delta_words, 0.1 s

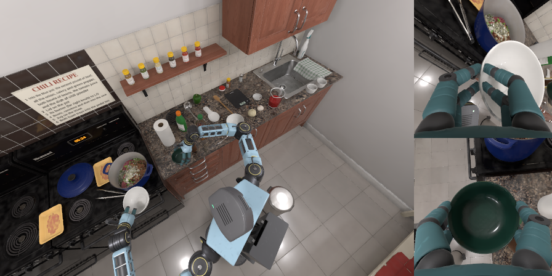R -239 978 475, -47 84 -26, -45 3 89, 103, tips 20 -59 131, 19 61 131, -19 57 132, -19 -55 132. L -498 972 141, -29 71 64, 43 -50 75, 0, tips 19 6 130, 19 -8 130, -19 -10 130, -19 4 130. Base. Camera 1186, -6 85 53, 100 7 0

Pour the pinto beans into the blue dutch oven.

R right 1 up 1 tipaway 0 close 15t499533501i500447497m500450496r500548496 L right 1 up 2 tipaway 0t500477485i499538468m499531479r499472481 B442481486
